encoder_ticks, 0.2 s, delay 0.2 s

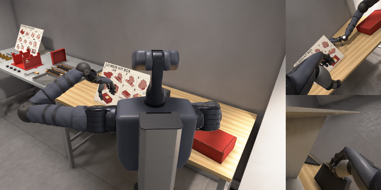R joints 63 27 -94 74 -52 -47 128, 748 -88 886, 85 18 -50, 49 10 87, 0, tips 16 41 123, 21 53 125, 4 51 125, -12 48 120, -27 50 110. L joints 66 74 -42 129 98 -71 4, 420 219 1059, 5 -7 -100, -64 76 -9, 60, tips 15 -9 124, 21 -84 125, 4 -84 126, -12 -85 122, -28 -87 109. Torso joints 649. Base. Camera -689 98 1696, 87 -6 -50, -6 -100 2
2768,2359,983,2885,1453,1510,3507,0,16,41,123,21,53,125,4,51,125,-12,48,120,-27,50,110,2797,2892,1566,3510,3161,1240,2092,60,15,-9,124,21,-84,125,4,-84,126,-12,-85,122,-28,-87,109,649,0,0,2048

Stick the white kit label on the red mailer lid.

2777,2373,988,2915,1478,1509,3478,0,17,57,117,20,41,121,4,46,122,-12,47,120,-28,51,110,2796,2893,1567,3512,3162,1240,2093,59,15,-9,124,21,-84,126,4,-84,126,-12,-85,122,-28,-87,109,650,0,0,2048
